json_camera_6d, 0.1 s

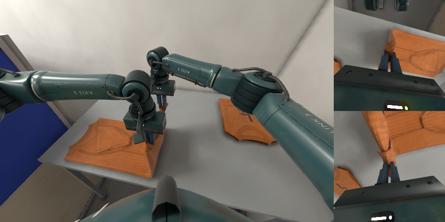R -20 -24 553, 4 75 67, -98 -11 18, 8. L -57 101 417, 5 74 67, -98 -10 18, 8. Base. Head 0 42. Camera 570, 0 -74 -67
{"right": {"position": [-0.020, -0.024, 0.553], "rotation": [-0.208, 0.658, -0.724, -0.977, -0.107, 0.184], "gripper": 0.008}, "left": {"position": [-0.057, 0.101, 0.417], "rotation": [-0.197, 0.661, -0.724, -0.979, -0.099, 0.177], "gripper": 0.008}, "base": [0.000, 0.000, 0.000], "head": [-0.001, 0.735]}

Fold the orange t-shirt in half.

{"right": {"position": [-0.033, -0.034, 0.548], "rotation": [-0.208, 0.661, -0.721, -0.976, -0.095, 0.195], "gripper": 0.005}, "left": {"position": [-0.070, 0.091, 0.413], "rotation": [-0.196, 0.662, -0.723, -0.979, -0.088, 0.184], "gripper": 0.008}, "base": [0.000, 0.000, 0.000], "head": [-0.001, 0.735]}
